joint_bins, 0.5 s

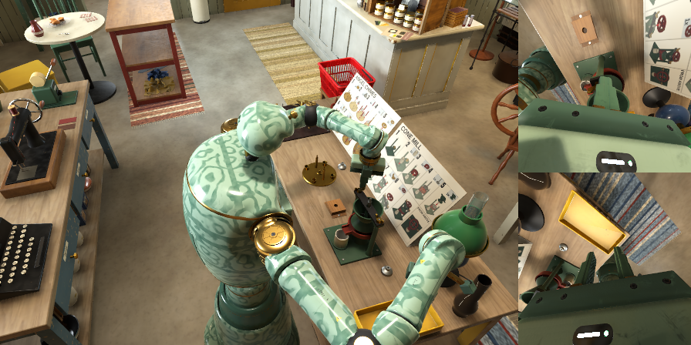R joints 106 80 -89 114 -126 124 31, 384 -390 275, -1 0 -100, -64 -77 0, 34. L joints 92 17 -79 91 130 -125 -3, 466 56 229, -1 0 -100, 87 -50 0, 0. Torso joints 348. Base. Camera -99 -722 1174, 16 70 -69, 96 -26 -4

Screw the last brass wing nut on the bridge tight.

128 128 128 129 128 128 128 78 130 115 124 124 127 132 135 0 128 128 128 128
